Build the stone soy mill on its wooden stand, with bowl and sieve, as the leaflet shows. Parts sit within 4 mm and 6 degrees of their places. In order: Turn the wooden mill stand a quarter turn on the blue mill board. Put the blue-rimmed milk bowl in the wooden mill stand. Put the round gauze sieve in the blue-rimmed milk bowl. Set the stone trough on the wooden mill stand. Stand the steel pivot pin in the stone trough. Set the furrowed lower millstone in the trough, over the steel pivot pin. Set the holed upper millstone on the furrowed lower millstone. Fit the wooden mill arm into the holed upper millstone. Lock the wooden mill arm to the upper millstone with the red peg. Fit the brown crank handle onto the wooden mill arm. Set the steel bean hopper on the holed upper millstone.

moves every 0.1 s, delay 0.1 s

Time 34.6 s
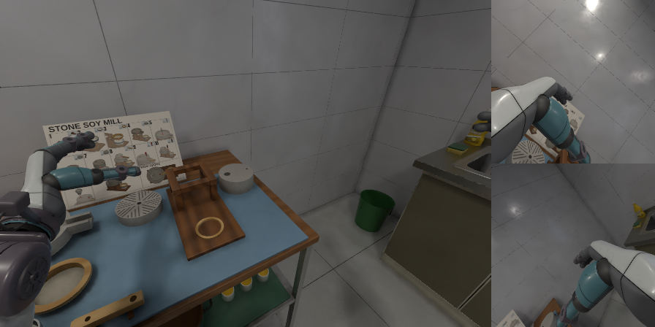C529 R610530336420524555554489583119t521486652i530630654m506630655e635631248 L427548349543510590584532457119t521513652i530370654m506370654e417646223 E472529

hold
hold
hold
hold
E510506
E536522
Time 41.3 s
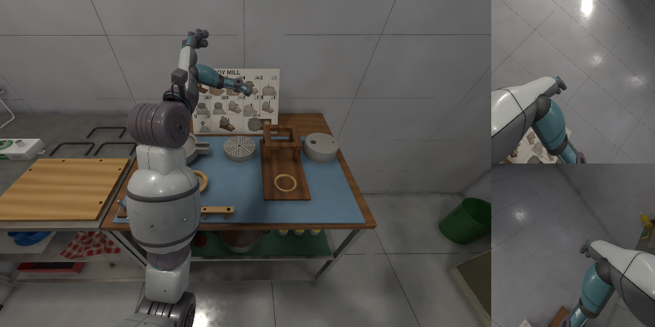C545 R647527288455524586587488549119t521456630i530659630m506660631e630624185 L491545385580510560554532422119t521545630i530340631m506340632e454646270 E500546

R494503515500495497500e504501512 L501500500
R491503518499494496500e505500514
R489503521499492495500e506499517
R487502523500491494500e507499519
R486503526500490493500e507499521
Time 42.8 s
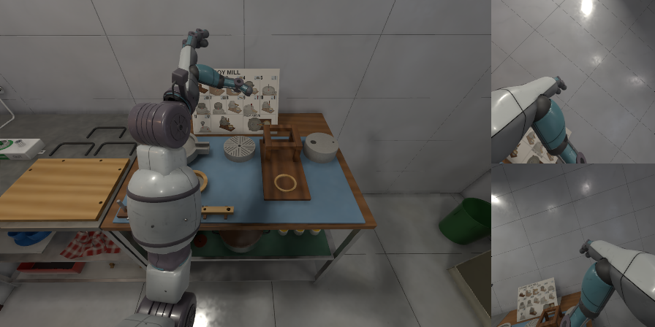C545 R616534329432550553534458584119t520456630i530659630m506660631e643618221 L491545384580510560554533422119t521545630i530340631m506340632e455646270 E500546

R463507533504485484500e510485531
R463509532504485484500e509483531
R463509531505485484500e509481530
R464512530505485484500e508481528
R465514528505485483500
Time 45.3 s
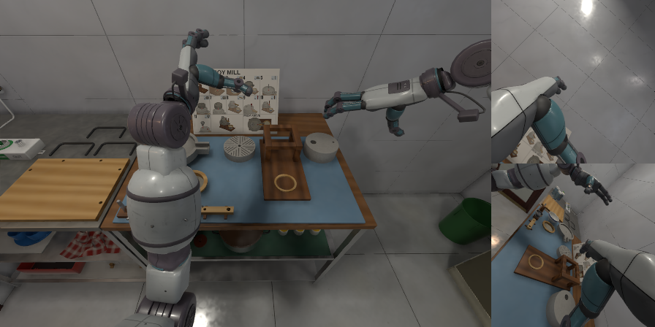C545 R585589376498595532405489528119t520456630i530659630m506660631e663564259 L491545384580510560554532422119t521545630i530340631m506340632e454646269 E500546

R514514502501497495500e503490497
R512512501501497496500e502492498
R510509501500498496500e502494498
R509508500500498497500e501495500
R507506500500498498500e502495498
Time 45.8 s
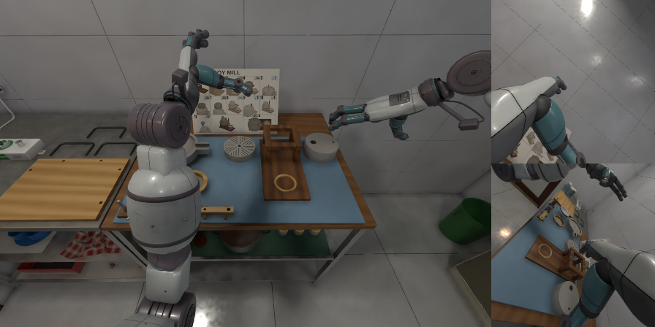C545 R592596377505594533402498522119t520456630i530659630m506660631e664559258 L491546384580510560554532422119t521545630i530340631m506340632e454646269 E500546

R504504500
R502502500500500499500
hold
hold
hold
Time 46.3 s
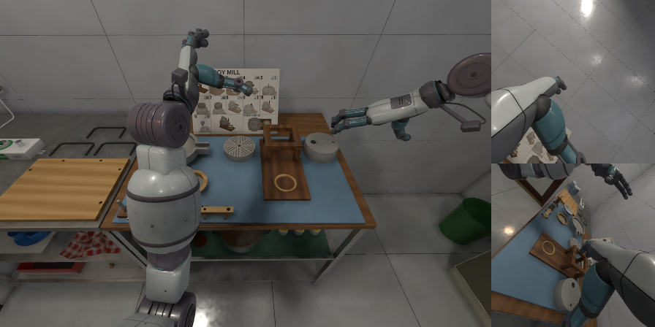C545 R594598377507594533402500520119t520456630i530659630m506660631e665557257 L491545384580510560554533422119t521545630i530340631m506340632e454646270 E500546

R495500505500503500500t501503502i500498503m500498503 L500502500500501503500t500497502i500504504m500503503e483499503
R490500511500507501500t501506506i500494506m500494506 L499504501501502506500t500493505i500507507m500506506e465498506
R483501518500511501500t501509509i500491509m500491509 L498507502501504510500t500491509i500510509m500509509e444494508
R479502523500514501500t500511510i500489510m500489510 L498509502502505513500t500489509i500511509m500511509e431489510
R475501526500516502500t500512508i500489509m500489509 L498509502503506515500t500489509i500511509m500511509e431485511
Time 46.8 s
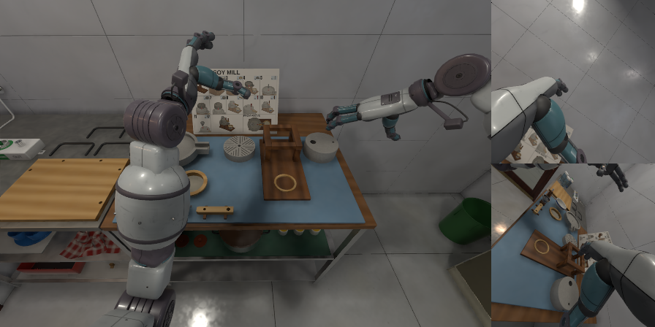C545 R590598383510594532405499532119t521463638i530653638m506653639e663559261 L491548385580518557547539421119t521537637i530348639m506347639e441645272 E500546

R474501527500518502500t500509506i500489509m500489509 L498512502503507517500t500490506i500511508m500511508e438483510
R474501527501519502500i500489508m500489508 L498511501503508518500i500512508m500511508e443479509
R474501526501519502500t500503502i500488507m500489507 L497511501503508518500t500496502i500512507m500511507
R474501523501519502500t500502501i500488506m500489506 L496513501503508518500t500497502i500511506m500511506
R473502521501519501500t500503501i500489504m500489503 L495513501503508517500t500497502i500511504m500511503
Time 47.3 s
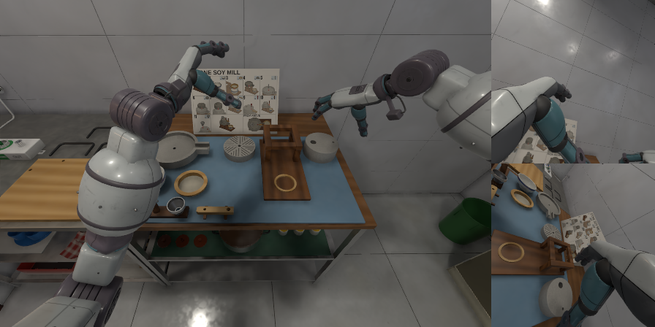C545 R577599396516595527421496561119t521475646i530635651m506636652e655564275 L490555385578540548523554419119t521524646i530366651m506365652e410636276 E500546

R474502518500519501500t500505503i500489503m500489502 L494513501502508517500t500494504i500511503m500511502
R474502516500519502500t500508504i500490501m500489500 L492512501503508518500t500492505i500510501m500510501
R475502514501519502500t500510505i500492500m500489500 L490513500503508518500t500490505i500508500m500510500
R475502512501519501500t500511504i500492500m500489500 L488514500503508517500t500489504i500509500m500511500
R475502509501519501500t500510503i500491500m500489500 L486514500503508517500t500488502i500509500m500511500
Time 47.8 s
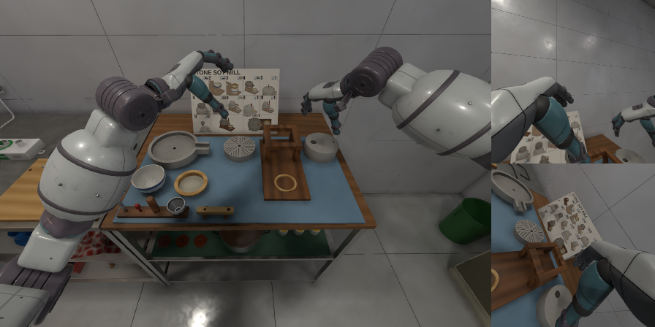C545 R563600405521596521446493584112t521485651i530618654m506618654e645569289 L485564385568561541493561421112t521514652i530383655m506382654e387621279 E500546

R475503506500520501500t500508501i500490500m500489500 L484514499503508518500t500490501i500510500m500511500
R475503503500520501500t500508501i500489500m500489500 L482513499502509518500t500491500i500511500m500511500
R474502501500519502500t500508500i500489500m500489500 L480512499502509517500t500491500i500511500m500511500
R469502498500519502500t500510500i500489500m500489500 L477511499502509517500t500490500i500511500m500511500
R463505495500518501500t500511500i500495500m500495500 L475511498502509517500t500489500i500511500m500511500
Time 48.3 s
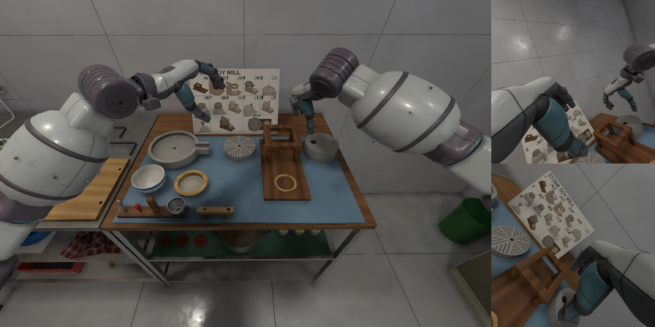C545 R550601407523596513479492597081t521500653i530602654m506600654e631575301 L476572385551578535463557427078t521498654i530399655m506399655e368604279 E500546

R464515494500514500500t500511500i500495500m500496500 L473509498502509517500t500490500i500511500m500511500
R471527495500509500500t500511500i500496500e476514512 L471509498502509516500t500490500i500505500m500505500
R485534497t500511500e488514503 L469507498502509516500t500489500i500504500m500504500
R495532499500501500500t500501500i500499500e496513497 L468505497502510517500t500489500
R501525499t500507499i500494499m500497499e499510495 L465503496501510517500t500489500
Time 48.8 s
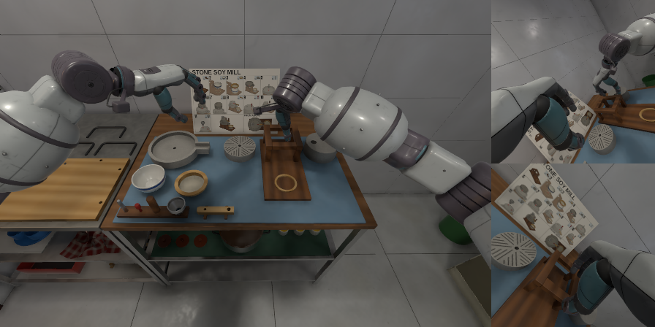C545 R537612404524597509497492600058t521516653i530595655m506595654e618582309 L459577383531589532436545438050t521482654i530411655m506411655e357589276 E500546

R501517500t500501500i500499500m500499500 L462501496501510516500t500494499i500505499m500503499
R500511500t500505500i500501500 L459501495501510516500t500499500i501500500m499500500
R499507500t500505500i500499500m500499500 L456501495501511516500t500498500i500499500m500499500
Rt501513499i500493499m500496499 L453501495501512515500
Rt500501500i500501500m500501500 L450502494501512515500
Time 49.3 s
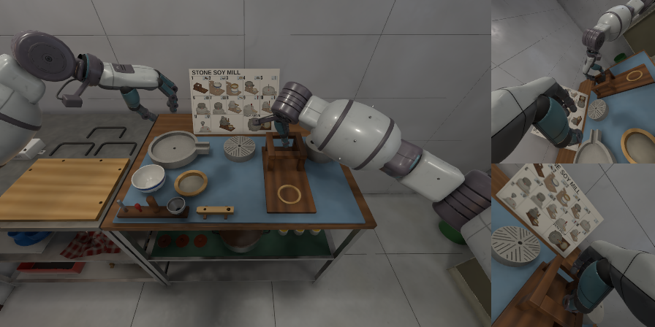C545 R536619404524597509497492600050t521522653i530592654m506593654e618586307 L437579381510595531415524454041t521474653i530412655m506412654e348578272 E500546

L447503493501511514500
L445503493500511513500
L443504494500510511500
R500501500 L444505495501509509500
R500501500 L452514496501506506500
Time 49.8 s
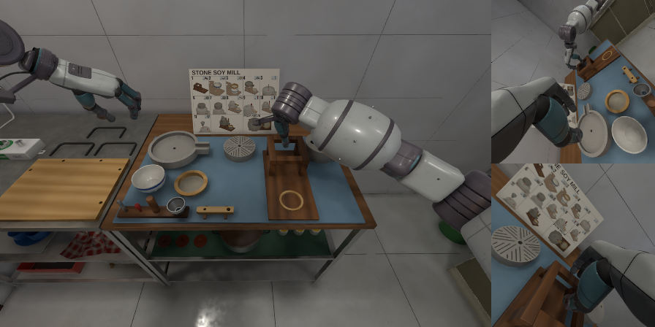C545 R536619404524597509497491600052t521522653i530594654m506594654e618586307 L408580377495594533404505473040t521473653i530412655m506411654e341570264 E500546

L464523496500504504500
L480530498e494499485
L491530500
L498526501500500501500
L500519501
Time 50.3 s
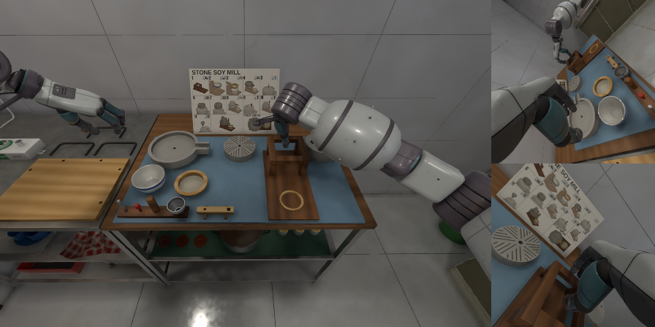C545 R536619404524597509497492600052t521522653i530594654m506594654e618586307 L395593376493594534402500479040t521473653i530412655m506411654e337568255 E500546

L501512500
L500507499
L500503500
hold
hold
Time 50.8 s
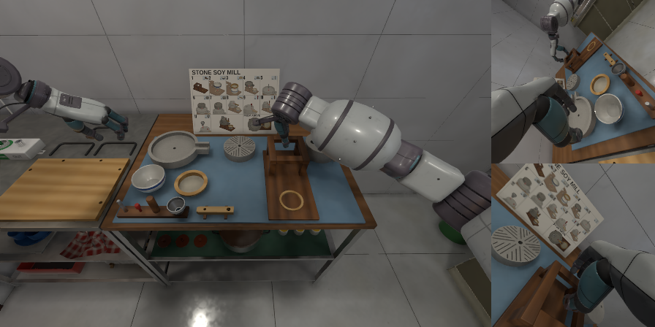C545 R536619404524597509497492600052t521522653i530594654m506594654e618586307 L395597376493594534402500479040t521473653i530412655m506411654e337569254 E500546

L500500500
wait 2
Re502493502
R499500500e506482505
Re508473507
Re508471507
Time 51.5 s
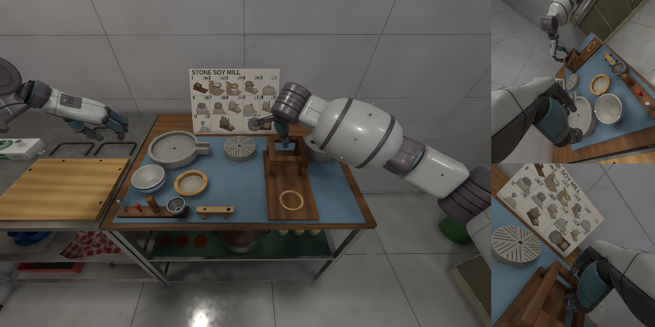C545 R536619404524597509497491600052t521522653i530594654m506594654e619583308 L394597376493594534402500479040t521473653i530412655m506411654e337569254 E500546

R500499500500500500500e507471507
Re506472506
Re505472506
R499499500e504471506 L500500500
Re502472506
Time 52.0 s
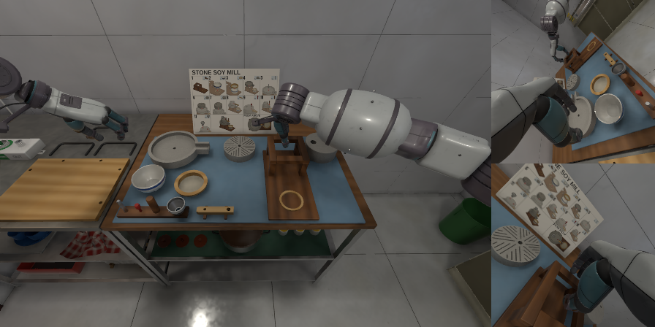C545 R537619404524597509497491600052t521522653i530594654m506594654e623568311 L394597376492594534402500479040t521473653i530412655m506411654e337569254 E500546

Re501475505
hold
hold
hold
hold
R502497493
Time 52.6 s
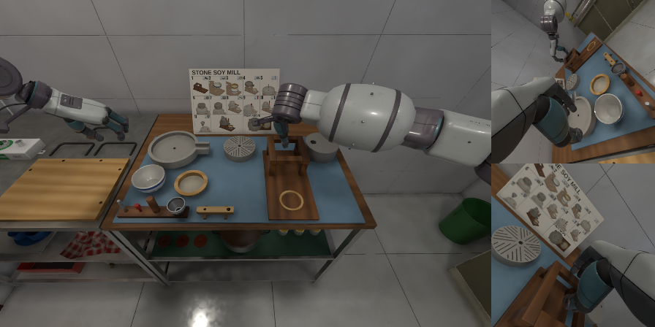C545 R536619404524597509497492600052t521522653i530594654m506594654e623559313 L395598376493594534402500479040t521473653i530412655m506411654e337569254 E500546

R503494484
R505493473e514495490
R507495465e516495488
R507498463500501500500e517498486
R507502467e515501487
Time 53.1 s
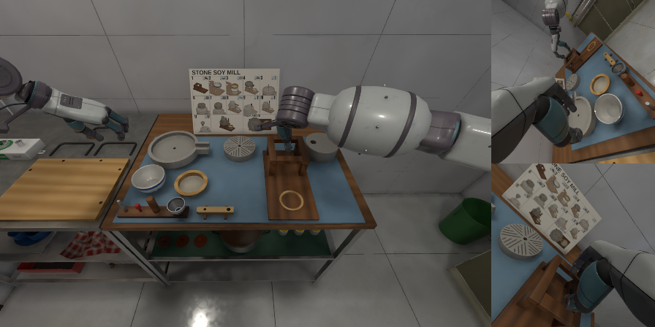C545 R538617394524597509497491600052t521522653i530594654m506594654e629557309 L395598376493594534402500479040t521473653i530412655m506411654e337569254 E500546

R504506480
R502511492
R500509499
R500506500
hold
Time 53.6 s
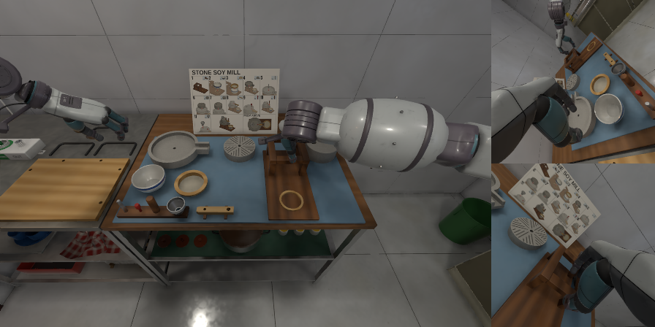C545 R540620385524597509498491600052t521522653i530594654m506594654e633559305 L395598376493594534402500479040t521473653i530412655m506411654e337569254 E500546

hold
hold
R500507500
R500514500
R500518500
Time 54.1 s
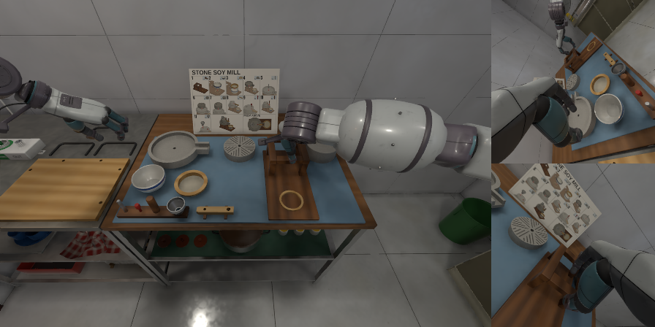C545 R540621385524597509498491600052t521522653i530594654m506594654e633559305 L395597376493594534402500479040t521473653i530412655m506411654e337569254 E500546

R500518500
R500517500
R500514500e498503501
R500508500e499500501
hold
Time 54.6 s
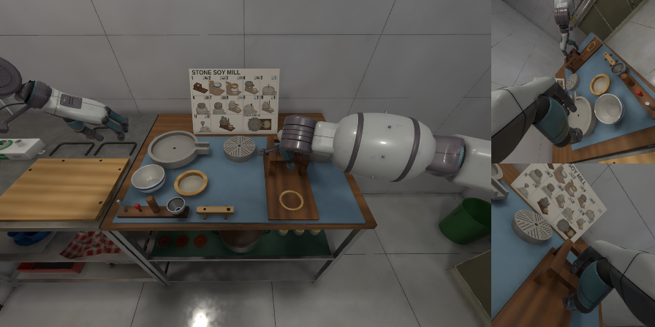C545 R540630385524597509498492600052t521522653i530594654m506594654e632563305 L394597376493594534402500479040t521473653i530412655m506411654e337569254 E500546

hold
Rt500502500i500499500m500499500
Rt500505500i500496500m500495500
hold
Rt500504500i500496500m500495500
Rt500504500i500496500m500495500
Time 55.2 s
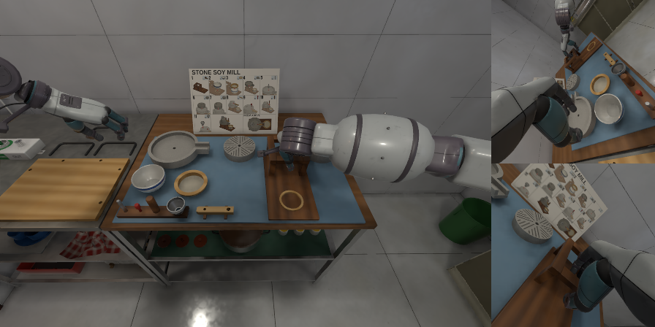C545 R540630384524597509498491600045t521525653i530591654m506590654e632563305 L395597376493594534402500479040t521473653i530412655m506411654e337569254 E500546

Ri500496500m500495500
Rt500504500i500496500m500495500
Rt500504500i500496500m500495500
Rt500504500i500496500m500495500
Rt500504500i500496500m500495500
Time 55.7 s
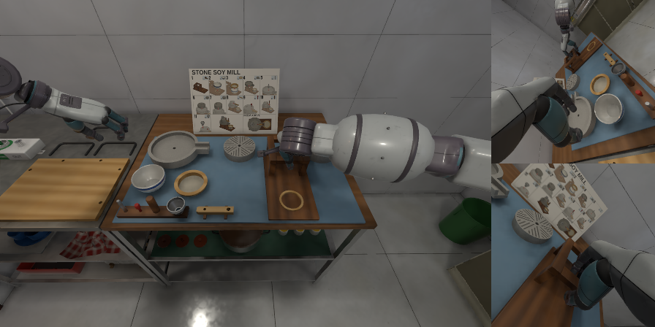C545 R540630384524597509498491600033t522530653i530585654m506583654e632563305 L395597376493594534402500479040t521473653i530412655m506411654e337569254 E500546

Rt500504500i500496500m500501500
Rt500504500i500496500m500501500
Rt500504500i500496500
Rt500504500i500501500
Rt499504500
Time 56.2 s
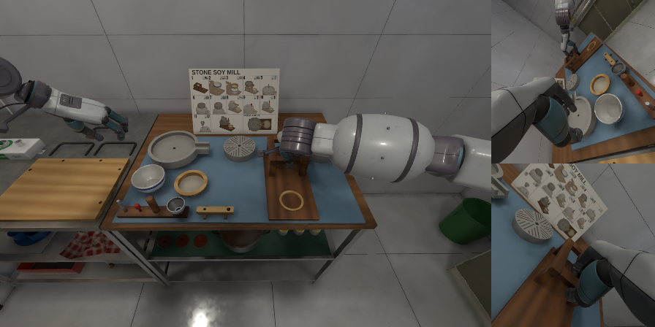C545 R540630385524597509498491600024t522536653i529580655m506582655e632563305 L395597376493594534402500479040t521473653i530412655m506411654e337569254 E500546

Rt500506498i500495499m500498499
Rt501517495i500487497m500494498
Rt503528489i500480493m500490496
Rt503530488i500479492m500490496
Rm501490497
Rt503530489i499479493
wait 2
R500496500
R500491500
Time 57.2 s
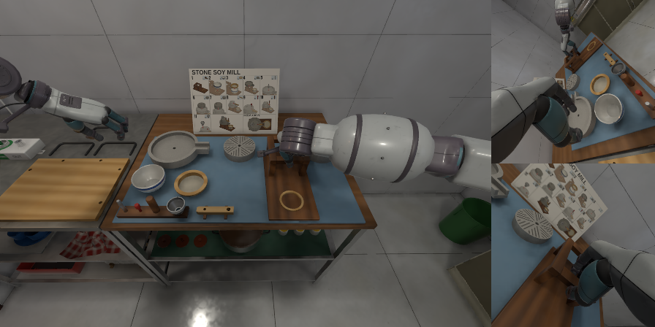C545 R540630384524597509498491600019t522540653i529578654m506579654e632563305 L395597376493594534402500479040t521473653i530412655m506411654e337569254 E500546

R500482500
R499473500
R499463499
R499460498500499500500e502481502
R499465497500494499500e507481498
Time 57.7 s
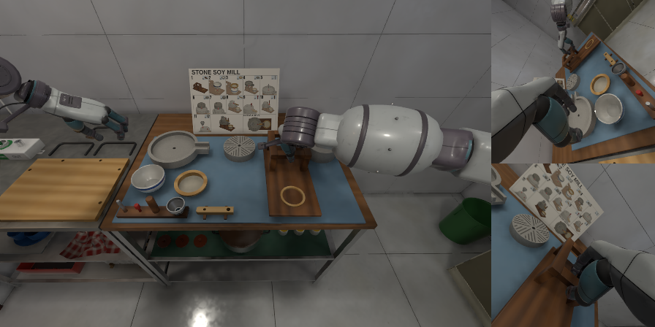C545 R540622384524597509498491600019t522540653i529579654m506579654e633560304 L394597376493594534402500479040t521473653i530412655m506411654e337569253 E500546

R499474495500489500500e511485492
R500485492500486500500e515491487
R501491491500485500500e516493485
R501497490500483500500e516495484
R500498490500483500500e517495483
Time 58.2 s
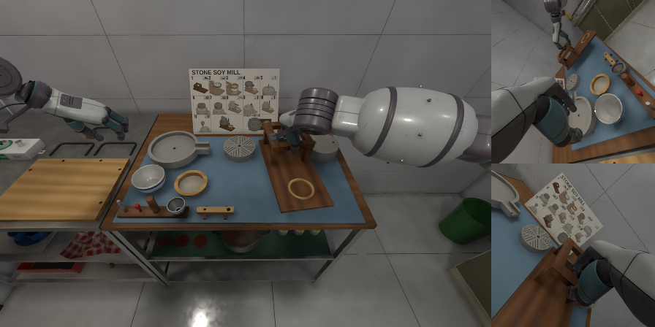C545 R540611382523597513479492597019t522540653i529579655m506579655e639554300 L394598376493594534402500479040t521473653i530412655m506411654e337569253 E500546

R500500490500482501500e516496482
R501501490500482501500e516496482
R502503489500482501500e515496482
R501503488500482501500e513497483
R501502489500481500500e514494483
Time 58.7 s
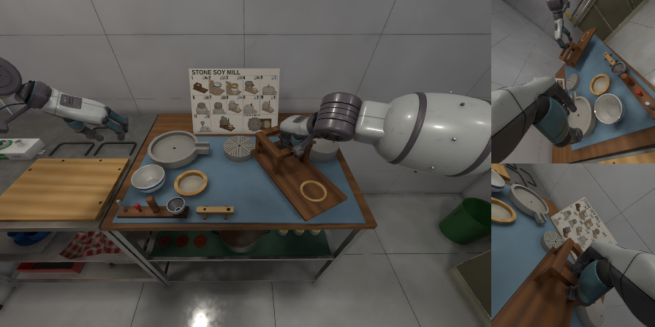C545 R540613377517597519449492585019t522539653i529578655m506579655e647552291 L395598376493594534402500479040t521473653i530412655m506411654e337569253 E500546

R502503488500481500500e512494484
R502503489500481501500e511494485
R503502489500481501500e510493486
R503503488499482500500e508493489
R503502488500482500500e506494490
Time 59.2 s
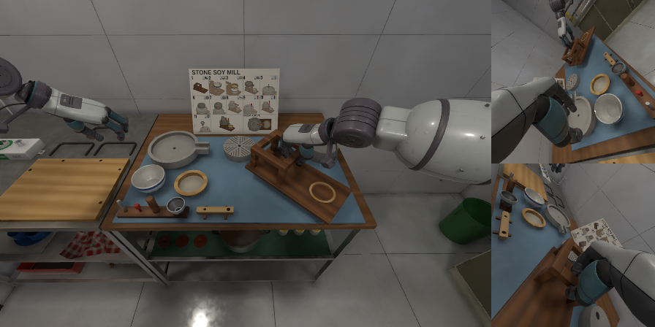C545 R541616371510597524423492563019t522539653i529578655m506579655e653549283 L394598376493594534402500479040t521473653i530412655m506411654e337569253 E500546

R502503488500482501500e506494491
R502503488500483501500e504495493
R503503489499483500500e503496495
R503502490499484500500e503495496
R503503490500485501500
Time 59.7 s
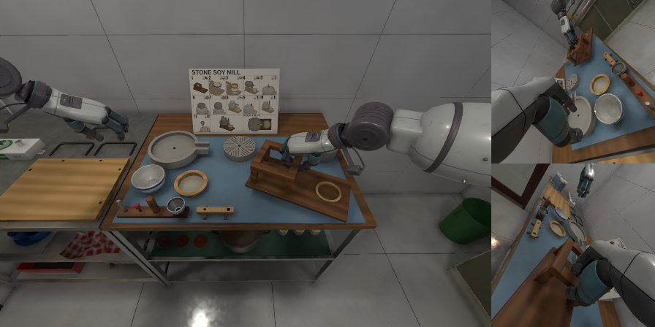C545 R542619366502596526407492536019t522539653i529579655m506579655e656547279 L395597376493594534402500479040t521473653i530412655m506411654e337569253 E500546

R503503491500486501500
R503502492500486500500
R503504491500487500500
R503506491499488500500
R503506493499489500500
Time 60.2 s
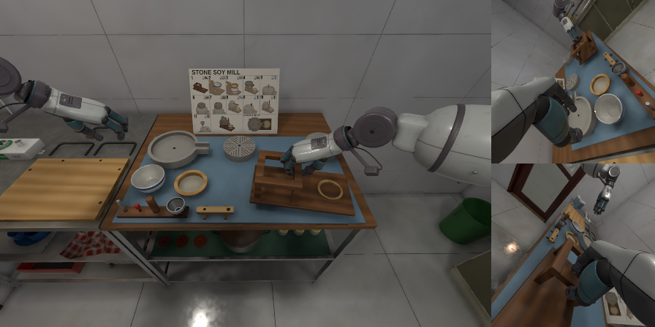C545 R543622361494596526401491510019t522539653i529578655m506579655e657548277 L394597376493594534402500479040t521473653i530412655m506411654e337569253 E500546

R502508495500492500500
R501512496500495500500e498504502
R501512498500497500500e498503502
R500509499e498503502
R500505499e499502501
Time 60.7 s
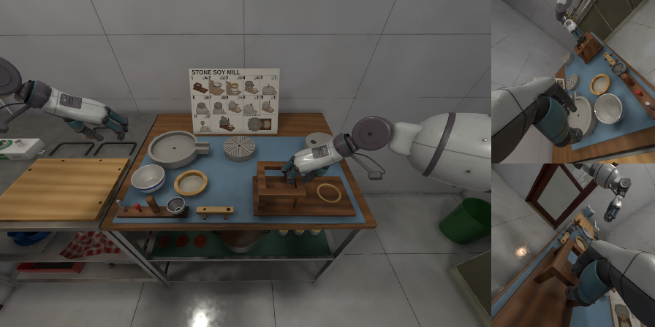C545 R544628359491597524400491497019t522539653i529578655m506579655e656551277 L394598376492594534402500479040t521473653i530412655m506411654e337569253 E500546

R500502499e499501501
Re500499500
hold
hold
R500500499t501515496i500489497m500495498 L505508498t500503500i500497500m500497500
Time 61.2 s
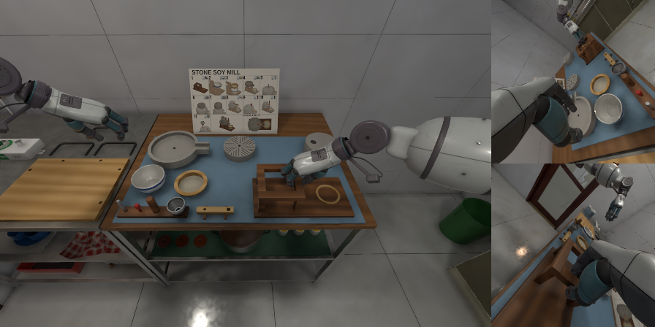C545 R544631359491597524400492497019t522539653i529578655m506579655e656552278 L394598376493594534402500479040t521473653i530412655m506411654e337569253 E500546

R500499499t501500500i500499500m500499500 L510517497t500507500i500493500m500493500
Rt500499500i500501500m500501500 L516528496499500500500t500510500i500490500m500490500
L520534495499499499500t500511500i500489500m500489500
R500500500t500500499i500501500m500501500 L524541494t500511500i500489500m500489500
Ri500501500m500501500 L525543494499499500500t500511500i500489500m500489500
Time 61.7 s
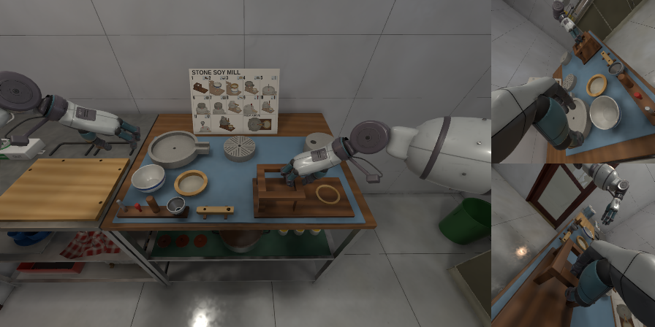C545 R544631359491597524400491497023t522537653i530580655m506581655e656552278 L401608374493594533402500478060t521482653i530402655m506401654e338573253 E500546

Rt500496500i500505500m500505500 L522541494t500511500i500489500m500489500e504513499
Rt500491500i500508500m500508500 L519536495t500512500i500489500m500489500e504511499
Rt500488501i500510500m500510500 L511527497t500512500i500489500m500489500
R500498500t500491500i500506500 L505518499t500512500i500489500m500489500
R500491499t500496500m500503500 L500510500t500511499i500494500m500490500
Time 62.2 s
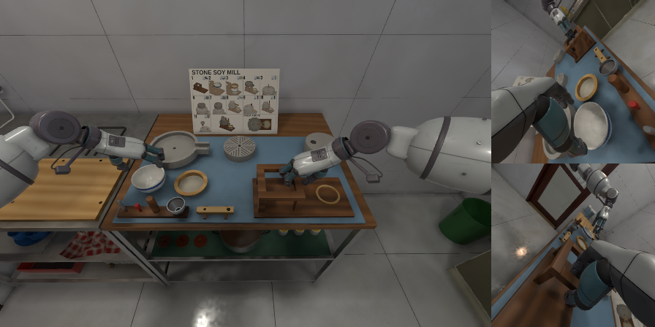C545 R544631359491597524400491497039t522529653i530588655m506589655e656552278 L411628372492595532403500477096t521500654i530384655m506384655e341580252 E500546

R500480500 L500505500t500510498i500494500m500490500
R503470501500501500500 Lt500510497i500490497m500489498
R507466504500503499500 Lt500512495i500487495m500489496
R520471511500507499500e507485490 Li500488494
R534479519499511499500e508485487 L500500500
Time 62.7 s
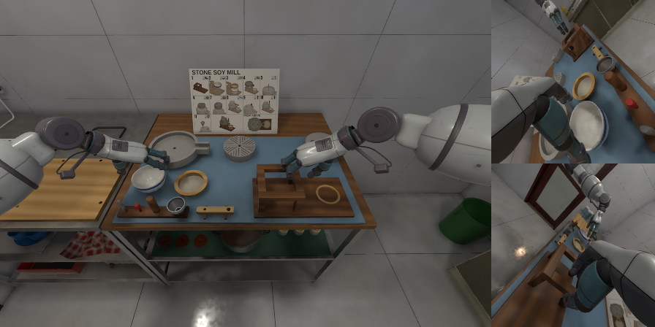C545 R546620360492597525400492499046t522525653i530591655m506592655e658548276 L411631372493594532403500477119t521517651i530371654m506367653e341581252 E500546

R544488524499515498500 Lt500501499
R546492526500516498500
R547494527500517498500
R547493527500517498500
R547493527500516497500
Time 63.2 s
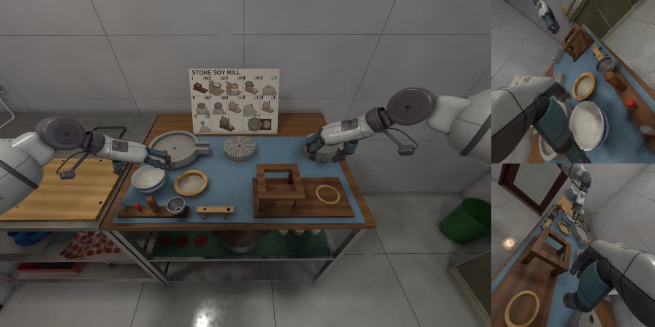C545 R567612372501597525403495525046t522525653i530591655m506592655e662544268 L411631372493594532403500477119t521521648i530365652m506363651e341581252 E500546

R547493527500516497500e504493492
R547494527500517498500e502492496
R546493527500517498500
R544496525500515497500
R539498522500513497500
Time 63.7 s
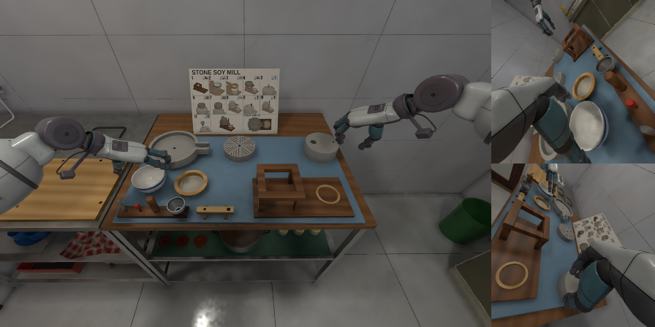C545 R593609386511597522415498552046t522525653i530591655m506592655e664541265 L411631372493595532403500477119t521521648i530365651m506363651e341581252 E500546

R525505514500509498500
R511509507501505499500
R503509502
R501505501
R501502500
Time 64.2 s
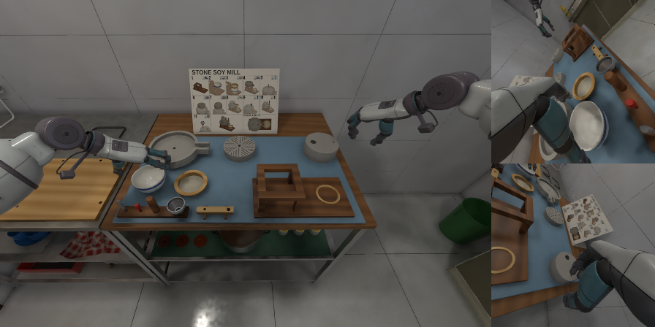C545 R605611392516597520423500564046t522525653i530591655m506592655e663541265 L411631372492595532403500477119t521521648i530365651m506363651e341581252 E500546

hold
R500501500
hold
hold
hold
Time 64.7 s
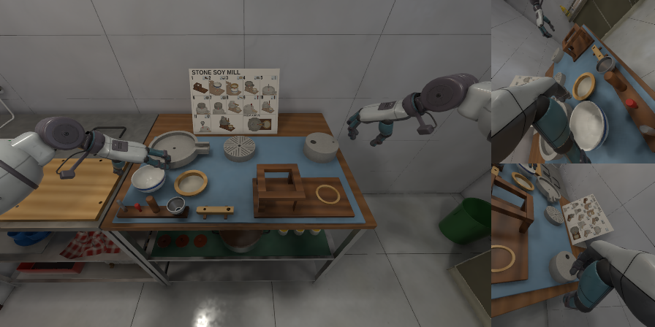C545 R605612392517597520423500564046t522525653i530591655m506592655e663542266 L411631372493594532403500477119t521521648i530365651m506363651e341581252 E500546

L500509500
L501517500
L501523500
L501522501
L501521501
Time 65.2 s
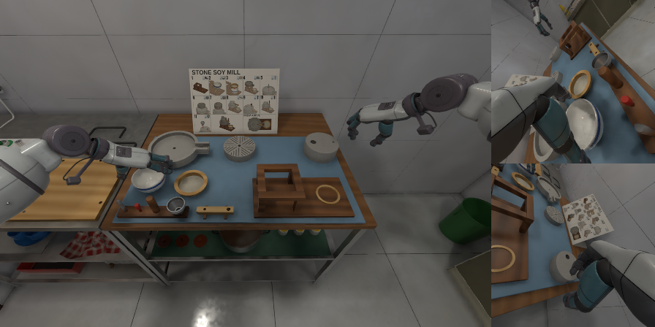C545 R605612392517597520423500564046t522525653i530591655m506592655e663542266 L412638372493595532403500477119t521521648i530365651m506363651e342583252 E500546

L500518500500499500500
L500512500
L500504500500500500500
hold
hold
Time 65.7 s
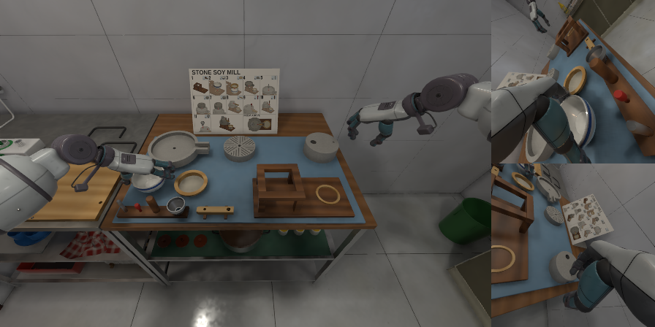C545 R605612392517597520423500564046t522525653i530591655m506592655e663542266 L412644372493595532403500477119t521521648i530365651m506363651e343587251 E500546

R500500500 Lt500497501i500506502m500502501
Lt500494503i500510503m500505503
Li500503501m500505503
Lm500505502
Lt501500499m500506501
Lt501501499
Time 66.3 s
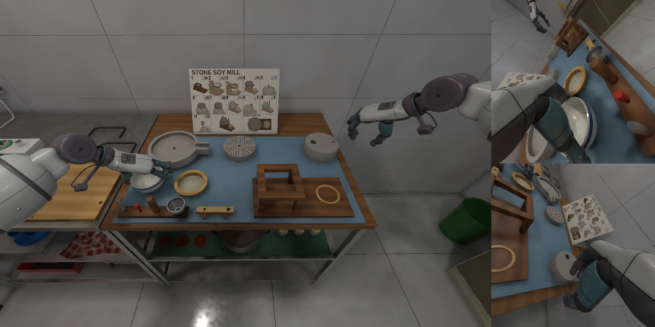C545 R605612392517597520423500564046t522525653i530591655m506592655e663542266 L412644372492595532403500477119t521518650i529373655m506368654e343586251 E500546

hold
Lm500505500
Lm500506500
Lm500506500
Lm500506500
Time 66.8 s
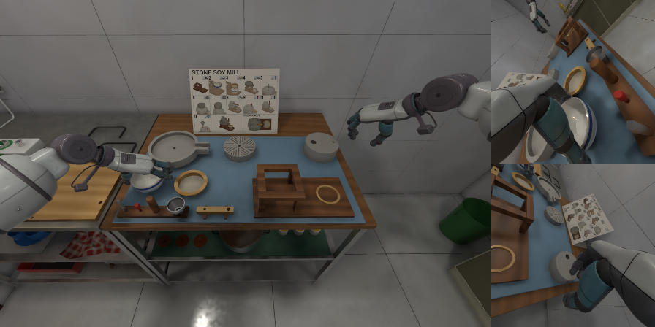C545 R605612392517597520423500564046t522525653i530591655m506592655e663542266 L412644372493595532403500477119t522519649i529374655m506376654e343586251 E500546

Lm500506500
Lm500505500
Lm500505500
Lm500505500
Lm500505500
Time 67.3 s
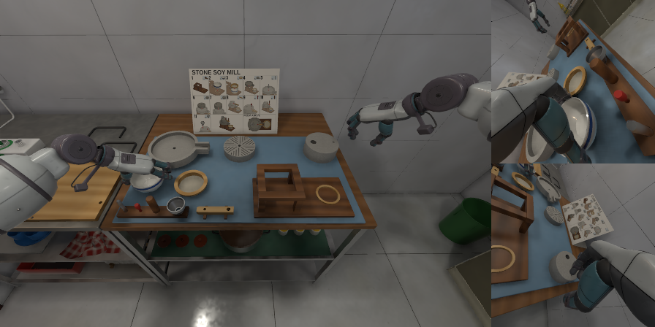C545 R605612392517597520423500564046t522525653i530591655m506592655e663542266 L412644372493595532403500477119t522519649i529374655m506385654e343586251 E500546

Lt500499500i500499500m500501500
Lt500492502i500504501m500502500
Lt499485504i500508502m500504500
Lt499482505i500511503m500506500
Lt499486503m500509500
